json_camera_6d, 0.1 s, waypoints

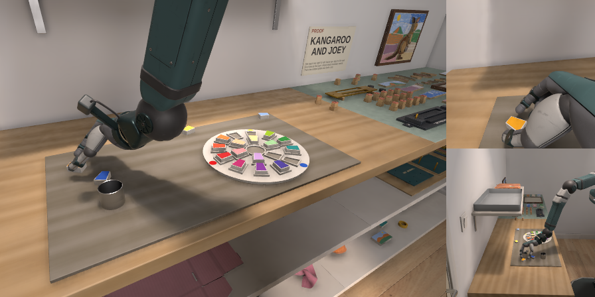R -284 18 528, -75 64 16, -24 -50 83, 18, tips 15 24 125, 16 70 126, 6 43 74. Base. Camera 318, 4 -88 -48
{"arm": {"position": [-0.284, 0.018, 0.528], "rotation": [-0.614, -0.584, -0.530, -0.245, -0.498, 0.832], "gripper": 0.018, "thumb": [0.015, 0.024, 0.125], "index": [0.016, 0.070, 0.126], "middle": [0.006, 0.043, 0.074]}, "base": [0.000, 0.000, 0.000]}

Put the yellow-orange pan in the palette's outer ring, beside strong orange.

{"arm": {"position": [-0.291, 0.019, 0.534], "rotation": [-0.617, -0.587, -0.525, -0.241, -0.494, 0.836], "gripper": 0.018, "thumb": [0.015, 0.024, 0.125], "index": [0.015, 0.070, 0.126], "middle": [0.006, 0.044, 0.073]}, "base": [0.000, 0.000, 0.000]}
